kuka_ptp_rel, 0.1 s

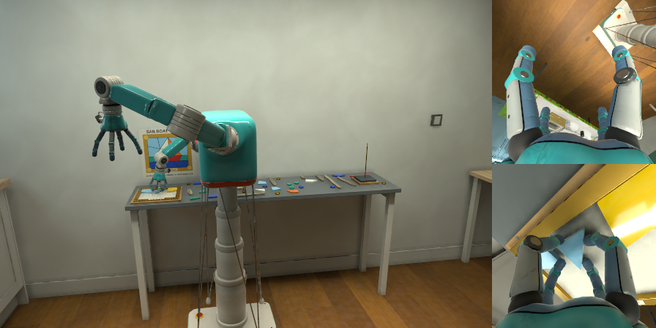R joints 29 75 -61 91 60 -52 -66, 406 -529 26, 19 -15 -97, -15 97 -18, 43, tips 0 -28 123, 27 0 123, 0 28 122, -29 0 122. L joints 91 92 -62 100 -68 110 -57, 388 428 485, 0 0 -100, 0 -100 0, 126, tips 0 73 123, 73 0 123, 0 -73 123, -73 0 123. Torso joints 553. Base. Camera 98 1600 738, -12 -96 -26, -99 13 -2

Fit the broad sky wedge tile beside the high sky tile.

R: PTP_REL {A1 0.39, A2 -0.35, A3 0.02, A4 -1.26, A5 0.54, A6 0.13, A7 -1.12}
R: GRIP(44.7)
L: PTP_REL {A1 0.00, A2 0.07, A3 0.02, A4 0.07, A5 0.03, A6 -0.01, A7 0.01}
